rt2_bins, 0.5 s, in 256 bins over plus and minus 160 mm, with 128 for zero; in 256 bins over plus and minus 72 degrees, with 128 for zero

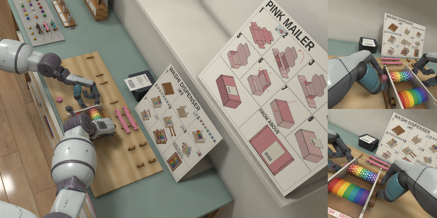R 735 -51 52, -1 18 -98, 100 1 -1, 8, tips 21 38 153, 23 79 154, 8 54 93. L 752 116 50, 2 -71 -70, -100 -3 0, 13, tips 22 -36 153, 23 -83 154, 9 -56 79. Base. Camera 403 -839 1388, 39 48 -79, 88 -45 16

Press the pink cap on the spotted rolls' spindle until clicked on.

0 128 128 128 128 128 128 238 128 128 128 128 128 128 128 128 128 119 141 128 150 129 127 215 128 132 128 127 126 128 128 129 134 128 128 128
